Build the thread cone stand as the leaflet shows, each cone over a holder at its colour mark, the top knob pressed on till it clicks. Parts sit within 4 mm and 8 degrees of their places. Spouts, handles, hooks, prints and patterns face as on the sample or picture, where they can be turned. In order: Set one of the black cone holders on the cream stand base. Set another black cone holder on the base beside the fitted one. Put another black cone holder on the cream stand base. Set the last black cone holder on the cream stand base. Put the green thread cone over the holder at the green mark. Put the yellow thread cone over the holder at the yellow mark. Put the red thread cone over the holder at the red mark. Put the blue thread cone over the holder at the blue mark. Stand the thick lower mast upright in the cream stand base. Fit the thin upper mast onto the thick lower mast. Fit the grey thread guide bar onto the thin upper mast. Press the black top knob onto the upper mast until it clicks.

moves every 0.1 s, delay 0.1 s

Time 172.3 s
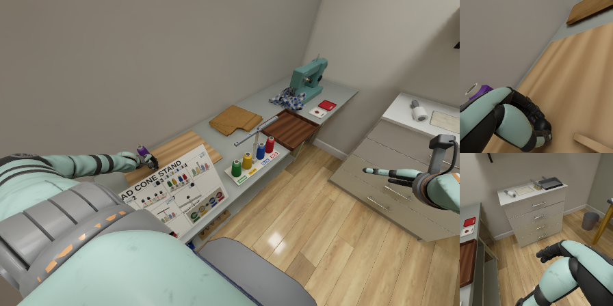C549 R600587305474567569593536500080t513490603i518589604m503590605e632545216 L401665371517598503519500402017t513478604i518448605m504448605e388569296 E532547

hold
hold
L503486499500499500500
L507474501500498500500
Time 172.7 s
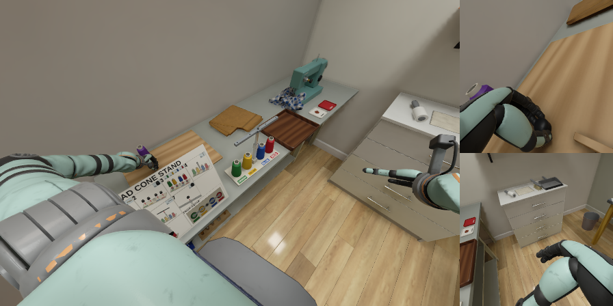C549 R600586305474567569593536500080t513490603i518589604m503590605e632545215 L401661371517598504520500402017t513478604i518448605m503448605e387568296 E532547

L521468505499497500500e499474507
L535465508499496500500e503474513
L544463510499495499500t501487497i499508497
L549464510499494499500t501485496i499509497m500506498
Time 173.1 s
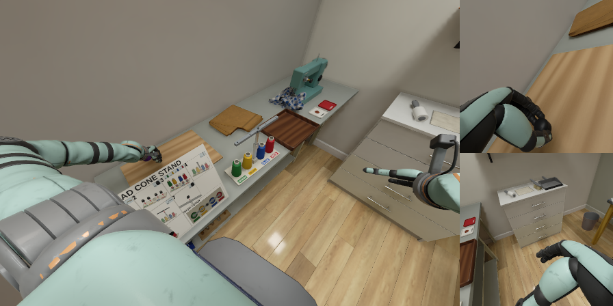C549 R600586305474567569593536500080t513490603i518589604m503590605e632545216 L414649375517598503526499403017t513478604i518448605m503448605e388557300 E532547

L551466509500495499500t501483495i499511496m500507497
L551467509500496499500t502482494
L551468508500496498500
L552469507501497498500m501506497
